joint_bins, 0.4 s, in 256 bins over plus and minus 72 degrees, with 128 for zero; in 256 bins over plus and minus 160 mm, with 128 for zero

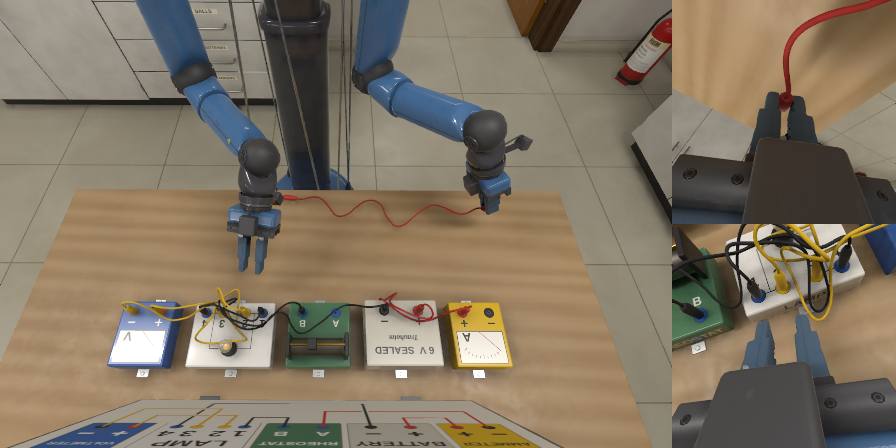R joints -36 -9 110 -34 -69 49, 482 -65 901, 72 -12 -69, -17 -99 0, 23. L joints 37 -12 122 -13 -90 -112, 326 461 900, 13 37 -92, -94 -24 -23, 11. Torso joints 731. Base. Camera 754 112 1577, -48 0 -88, -1 100 0

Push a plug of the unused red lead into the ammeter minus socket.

128 128 128 128 128 128 63 140 145 121 167 111 162 1 128 128 128 128
